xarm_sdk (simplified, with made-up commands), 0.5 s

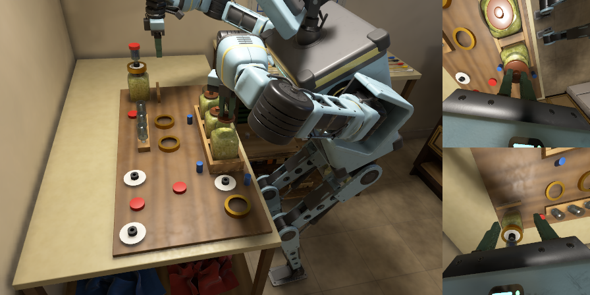R 546 -343 234, 0 0 -100, 1 100 0, 70. L 377 66 206, 0 1 -100, -87 50 0, 16. Base. Camera 595 833 735, -20 -74 -64, -97 22 5
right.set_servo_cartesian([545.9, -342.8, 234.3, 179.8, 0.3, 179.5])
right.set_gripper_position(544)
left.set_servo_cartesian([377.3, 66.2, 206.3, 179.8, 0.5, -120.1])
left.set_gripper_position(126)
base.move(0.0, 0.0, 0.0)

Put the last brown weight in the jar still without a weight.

right.set_servo_cartesian([545.5, -343.0, 234.5, 179.8, 0.3, 179.5])
left.set_servo_cartesian([377.7, 66.3, 189.6, 179.9, 0.5, -120.1])
left.set_gripper_position(73)
base.move(-0.1, 0.1, 0.0)
